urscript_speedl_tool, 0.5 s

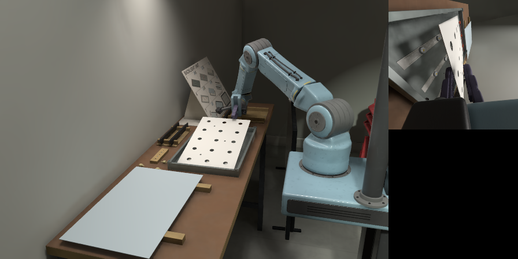R 157 507 1462, -29 30 -91, -9 -95 -29, 18. Base. Camera 583, -1 35 94, 100 3 0

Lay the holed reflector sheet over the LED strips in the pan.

speedl(in_tool([-0.001, -0.046, 0.005, 0.61, 0.01, 0.00]), a=5)
rq_move(191)
set_base([0.000, 0.000, 0.000])
